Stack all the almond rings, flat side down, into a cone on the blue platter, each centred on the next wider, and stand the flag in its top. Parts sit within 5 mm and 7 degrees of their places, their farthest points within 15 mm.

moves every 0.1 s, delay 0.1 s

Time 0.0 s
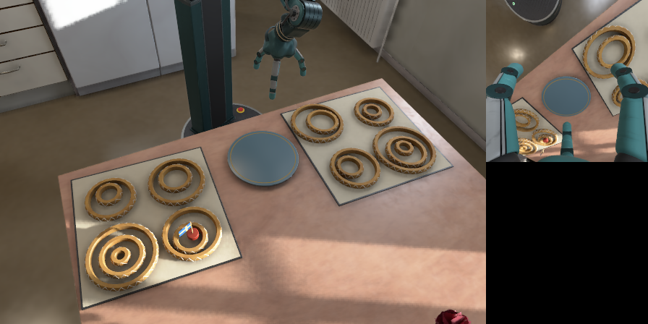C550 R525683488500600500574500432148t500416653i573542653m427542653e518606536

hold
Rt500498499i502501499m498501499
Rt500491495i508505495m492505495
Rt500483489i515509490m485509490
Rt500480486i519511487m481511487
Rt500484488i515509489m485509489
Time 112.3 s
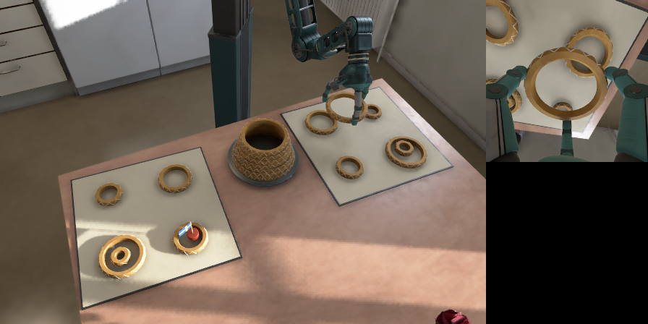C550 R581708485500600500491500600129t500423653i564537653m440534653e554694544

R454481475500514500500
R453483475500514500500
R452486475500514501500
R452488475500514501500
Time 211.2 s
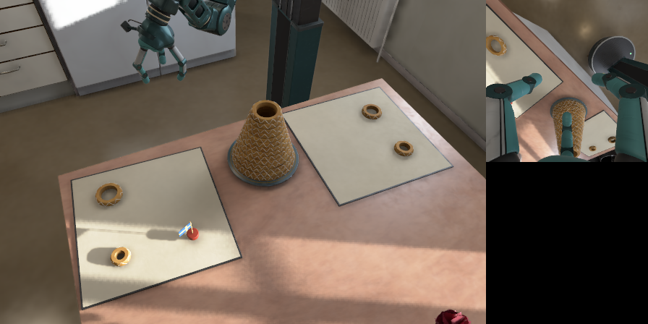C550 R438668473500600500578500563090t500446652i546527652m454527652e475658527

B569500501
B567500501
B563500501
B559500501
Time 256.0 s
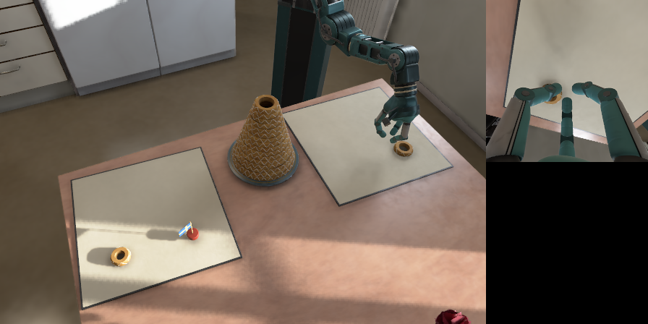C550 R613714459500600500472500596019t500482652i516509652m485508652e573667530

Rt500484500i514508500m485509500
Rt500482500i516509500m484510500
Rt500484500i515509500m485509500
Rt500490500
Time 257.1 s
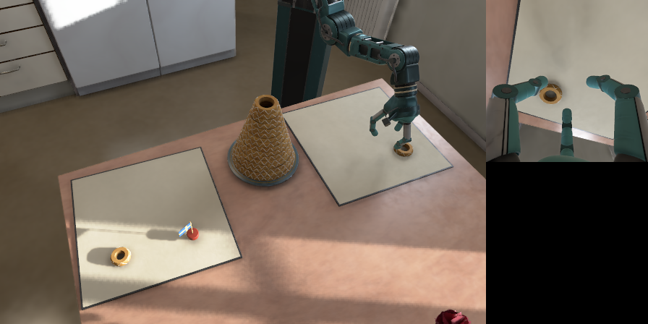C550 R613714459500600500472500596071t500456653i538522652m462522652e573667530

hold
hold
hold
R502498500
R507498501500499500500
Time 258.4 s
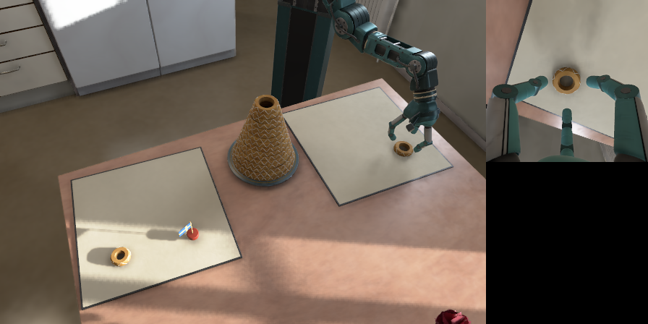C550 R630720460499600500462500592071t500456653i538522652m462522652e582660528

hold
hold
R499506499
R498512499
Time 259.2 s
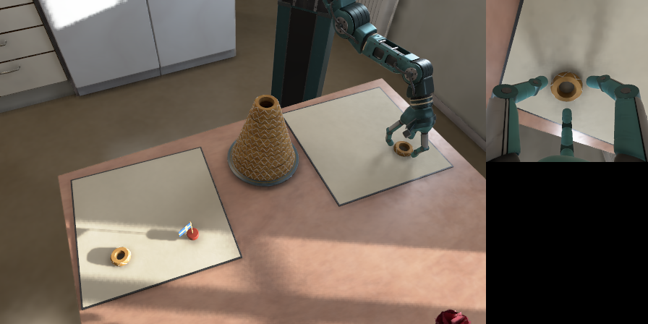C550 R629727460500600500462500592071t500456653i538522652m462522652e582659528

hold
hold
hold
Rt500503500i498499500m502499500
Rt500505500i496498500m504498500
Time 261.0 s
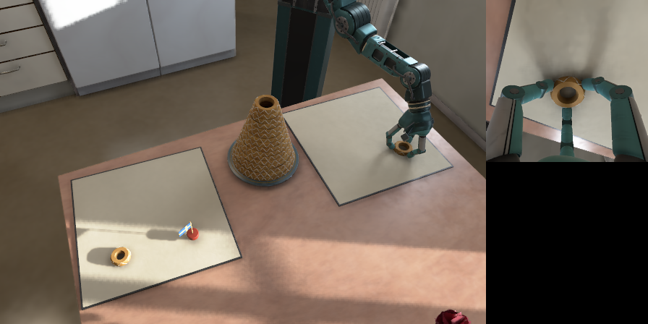C550 R629730460500600500462500592052t500467652i531518652m469518652e582659527

Ri488493496
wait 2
R500497500
R499493500
R494485500500501500500
R485477499500503500500
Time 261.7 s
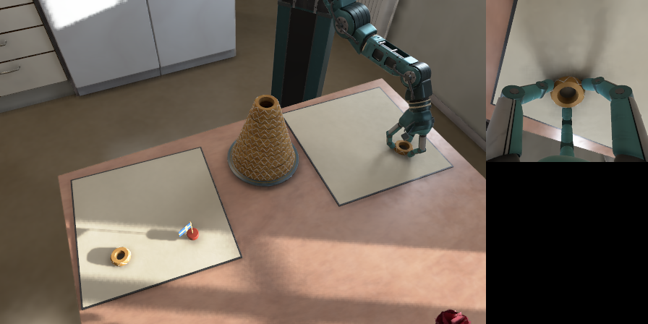C550 R629728460500600500462500592052t500467652i531518652m469518652e582659528

R472472498500506500500
R460471497501509500500
R452472496501511500500
R450473495500512500500
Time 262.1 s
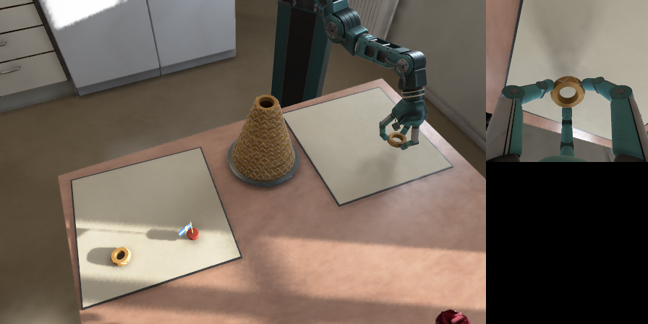C550 R618717459501600500470500595052t500467652i531518652m469518652e575666530

R450473495500512501500
R450473495501512501500
R450473496501512501500
R450472496500513501500
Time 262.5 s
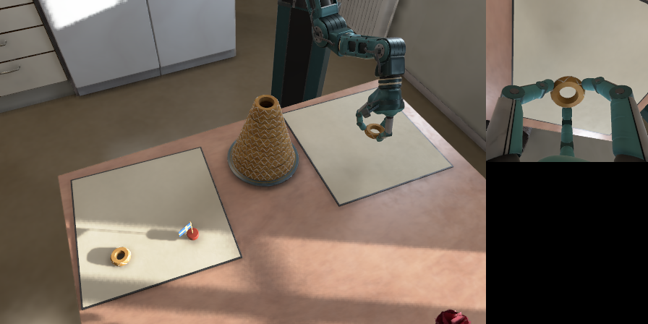C550 R597706457501600500487500599052t500467652i531518652m469518652e566670530

R451472495500513501500
R452471495501513500500
R452470495501513500500
R452469496500513501500
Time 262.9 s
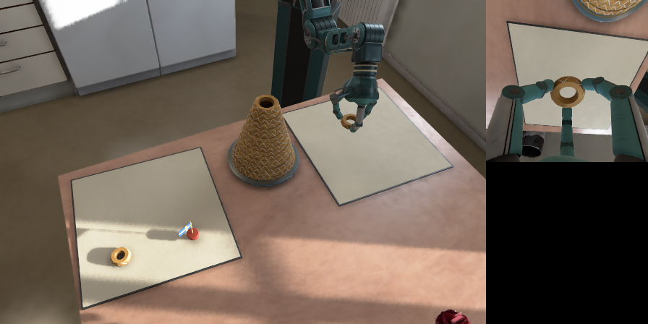C550 R576694455501600500506500600052t500467652i531518652m469518652e559670526

R453468496500513501500
R454467496500512500500t500508497i488494496m513494496
R455467496500512500500i488494496m513494496
R455467496501512501500i488494496m513494495
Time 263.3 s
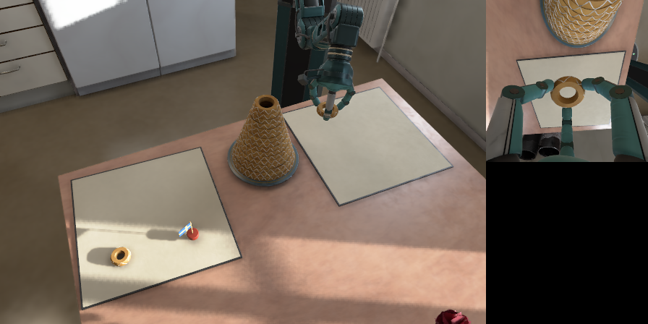C550 R556680453501600500525500597052t500468652i531518652m469518652e552665520

R453467496501513501500i488494496m513494495
R452470496500513500500i488494497m513494496
R451476496500513500500i488494496m512494496
R451482496500513501500i488494496m512495496
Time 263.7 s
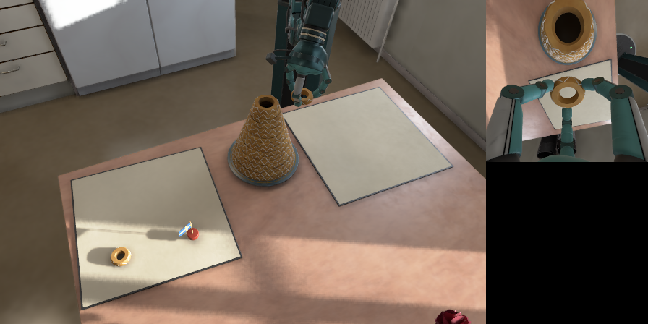C550 R536667451501600500542500591052t500467652i531518652m470517652e542657512

R456491496500512501500i487494496m512495496
R465499497500509500500i488494496m512495496
R478503498500506500500i488494496m512495496
R490503499i488494496m513495496
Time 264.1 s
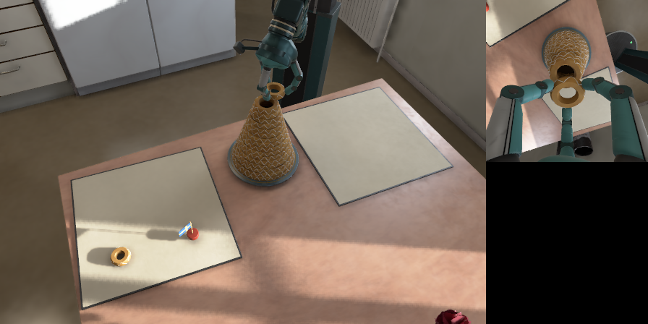C550 R518662449501600500557499582052t500467652i531518652m470518652e533652509

Ri488494496m513495496
Ri488494496m513495496
Ri488494496m512495496
Ri488494496m512495496
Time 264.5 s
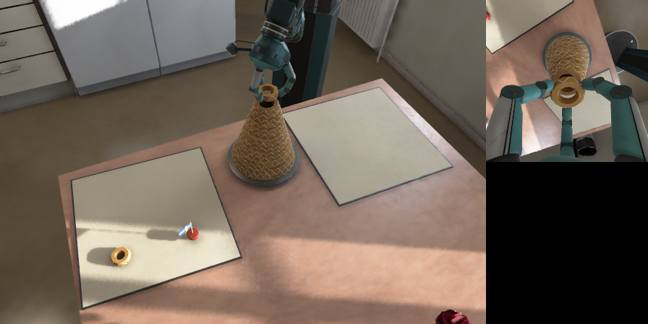C550 R515663449500600500559500581052t500467652i531518652m470517652e531652509

Ri488494496m513495496
R500504500i488494496m513495496
R500509500i488494496m513495496
R500514500i488494496m512495496
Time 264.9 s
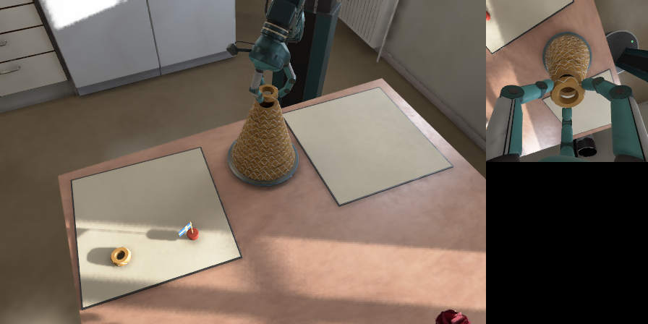C550 R515664449500600500559500581052t500467652i531518652m470517652e532653509

R500515500i488494496m512495496
R500512500i488494496m513495496
R500507500i488494496m513495496
R500503500i488494496m513495496
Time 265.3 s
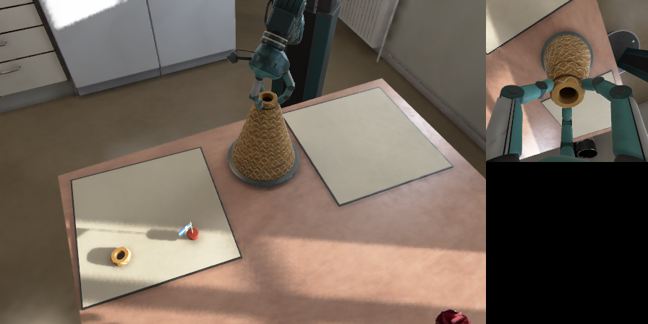C550 R515670449500600500559500581052t500467652i531518652m470517652e532656512

Ri488494496m512495496
Ri488495497m512495497
Ri488495497m512495497
Rt500507498i491496497m509496497
Rt500502499i497499499m503499499
Rt500499500i501500500m499500500
Rt500499500
Rt500498500i501501500m499501500
Rt500498500i502501500m498501500
Rt500496500i504502500m496502500
hold
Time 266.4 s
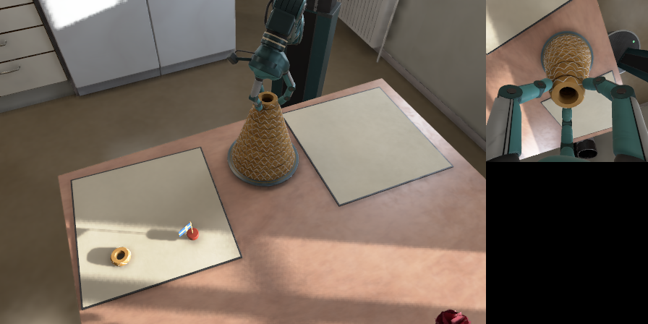C550 R515670449500600500559500581057t500464652i533519652m467519652e532656512

Rt500496500i502501500m498501500
hold
R500499500
R500497500
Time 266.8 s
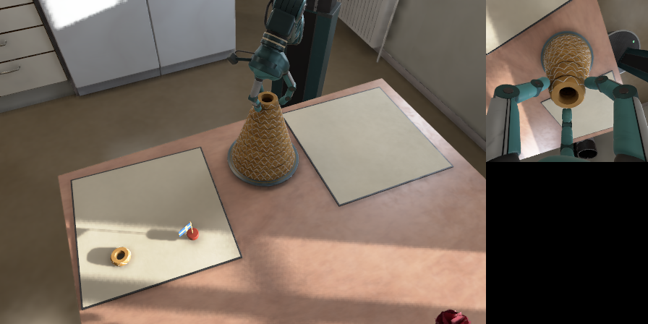C550 R515670449500600500559500581065t500459652i535520652m465520652e532656512

R500493500
R504485500500499500500
R511480501500498500500
R527483502500494500500i500500501
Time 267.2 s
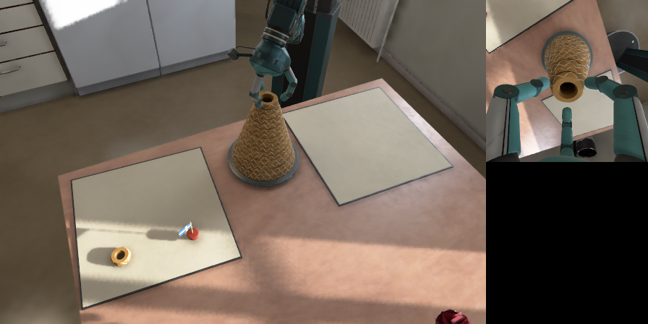C550 R516666449500600500558500581065t500459652i535520652m465520652e532655511

R542489503500491500500
R553494503500488500500
R557496504501487500500
R558497504501487500500
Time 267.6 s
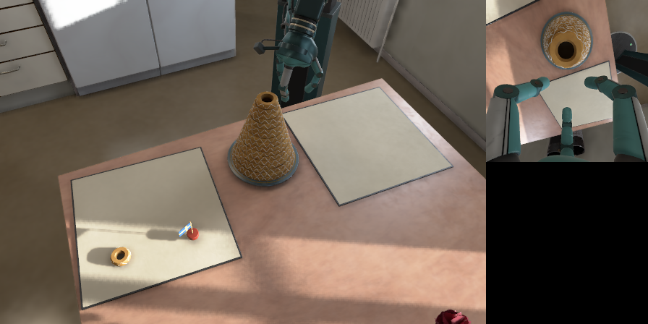C550 R534661450500600500546500589065t500459652i535520653m465520652e540654509

R557497504500487500500
R557498504500486500500
R557498505500486499500
R557498507500487499500
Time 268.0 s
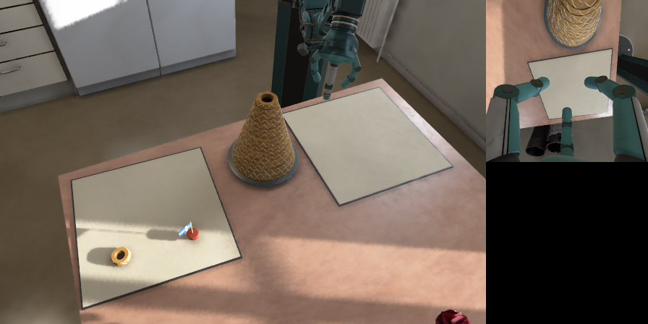C550 R559660452499600500527500596065t500459652i535520653m465520652e554653510

R556498508500487500500
R556498509500486500500
R556497511500486499500
R556497514500487499500
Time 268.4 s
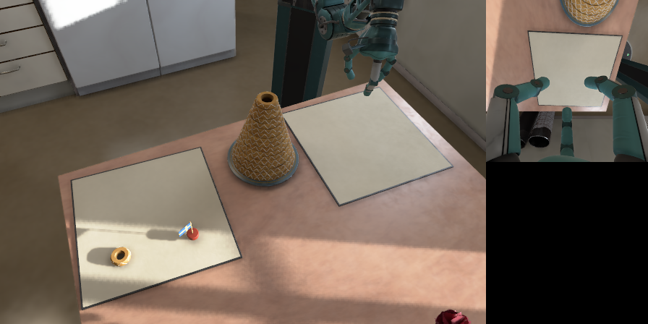C550 R583659456499600500507500600065t500459652i535520653m465520652e567652513

R555496516500487499500
R554496518500487500500
R553496520500487500500
R552496521500488500500
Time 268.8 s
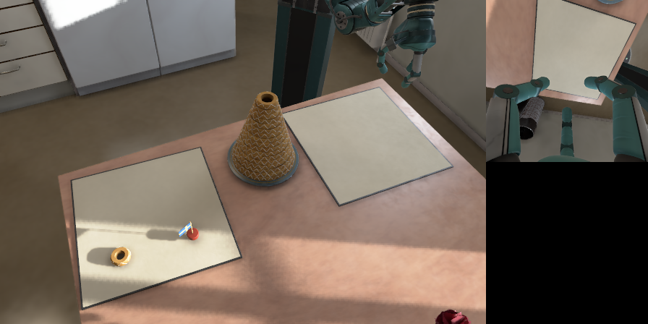C550 R607658463499600500488500599065t500459652i535520653m465520652e579650517

R550497522500488499500
R543499520500490499500
R534500515500492499500
R521501509500495499500
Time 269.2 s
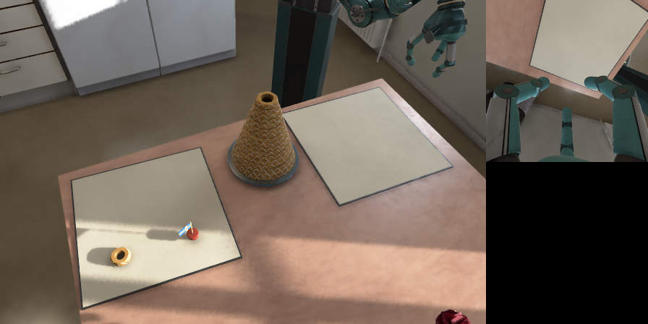C550 R627657472500600500472500596065t500459652i535520653m465520652e590647523

R509502504
R502502501500499500500
R500501500
hold
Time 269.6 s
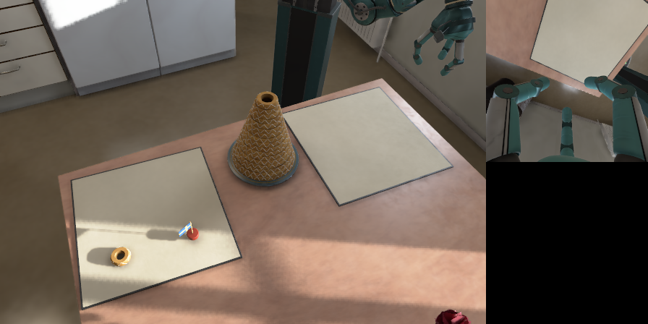C550 R631658474500600500469500595065t500459652i535520653m465520652e593646525

hold
B499500497
B497500489
B494500476
R499499500 B490500462
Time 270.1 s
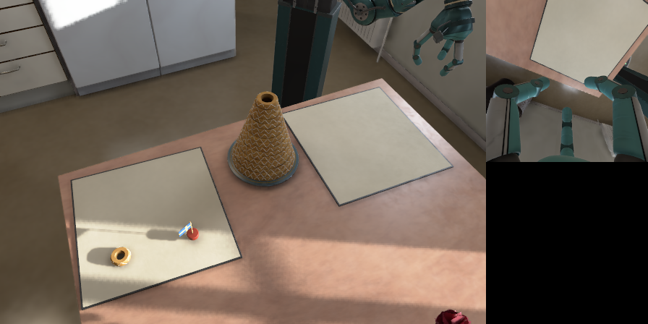C550 R630658474500600500470500595065t500459652i535520653m465520652e592646525

B487501450
R499499501 B485501441
R499500501 B483501434
R499500500 B481501429
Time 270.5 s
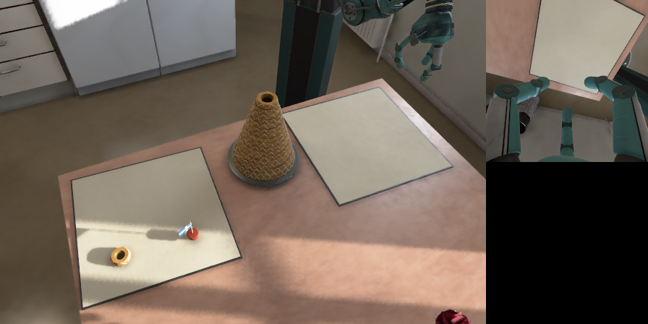C550 R614658468500600500483500599065t500459652i535520653m465520652e584646524

B480501424
B479501422
B480502423
B481501426
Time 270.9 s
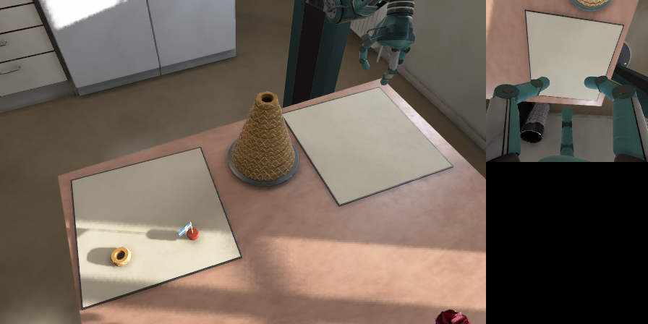C550 R588658464500600500505500600065t500459652i535520653m465520652e572646526

B482501431
B484501439
B486501446
B489501458
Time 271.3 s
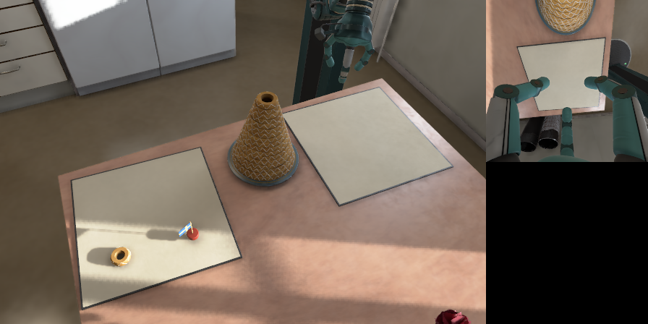C550 R564658466500600500526500597065t500459652i535520653m465520652e561646529

B492501470
R501500500 B495500483
B499500494
R501501499 B505500500
